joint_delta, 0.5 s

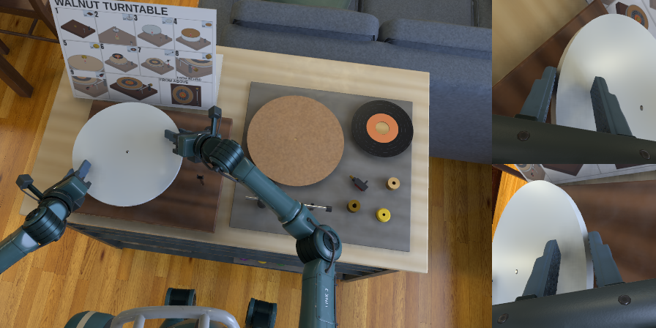R joints 71 4 -59 75 -117 56 43, 585 155 119, 39 72 -57, 44 -69 -58, 31. L joints 36 95 -34 134 -128 57 96, 455 374 121, 78 8 -62, 44 -78 45, 38. Torso joints 336. Base. Camera 195 -79 1137, 31 4 -95, 14 -99 0

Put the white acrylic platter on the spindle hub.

R476501491500496474482497 L478502464507426462546499
